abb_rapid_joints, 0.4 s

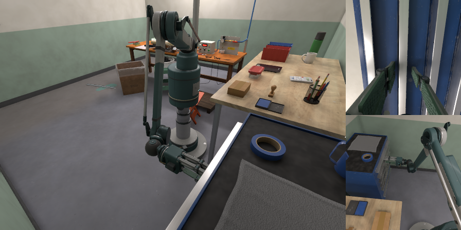R joints 69 70 158 90 69 0, 642 -802 62, 100 0 0, 0 0 -100, 54. Torso joints 181. Camera 780 -1216 661, -50 66 -56, 81 59 -2
MoveAbsJ [68.9,70.3,158.3,90.1,69.1,0.1], vmax, fine, tool0;
g_MoveTo 53.8;
Set_torso [181.0];

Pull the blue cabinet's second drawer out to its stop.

g_MoveTo 0.4;
